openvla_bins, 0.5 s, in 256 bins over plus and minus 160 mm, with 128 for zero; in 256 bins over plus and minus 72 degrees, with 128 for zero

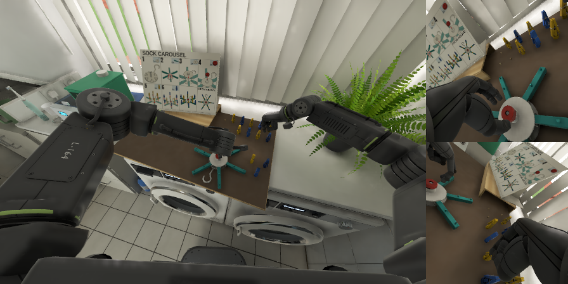R 239 -53 650, 0 65 76, -68 -55 48, 0, tips 18 37 68, 14 40 105, 6 37 62, -9 34 56, -19 33 50. L 25 44 618, 0 65 76, 16 75 -64, 35, tips 12 -16 104, 20 -63 106, 6 -64 106, -8 -33 55, -18 -33 50. Base. Head 2 49. Camera 583, 0 -65 -76

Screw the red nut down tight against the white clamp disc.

128 128 128 128 128 128 0 128 128 128 128 128 128 128 128 128 128 128 128 128 128 128 127 137 141 128 128 128 106 128 126 128 128 130 128 128 129 128 128 128 128 128 128 128 128 128 128 128 128
